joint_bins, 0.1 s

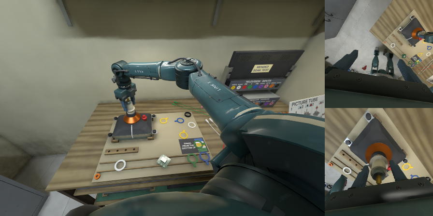R joints 96 21 -103 56 -80 84 4, 606 -171 209, 1 0 -100, 51 -86 0, 57. L joints 146 11 -138 47 -31 108 -158, 500 181 564, 0 0 -100, 0 -100 0, 110. Torso joints 422. Base. Head -34 39. Camera 100 -49 582, 64 -44 -62, -57 -82 0

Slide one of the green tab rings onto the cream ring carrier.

132 129 129 130 129 133 128 132 128 128 128 128 128 128 128 255 128 128 128 128 128 128
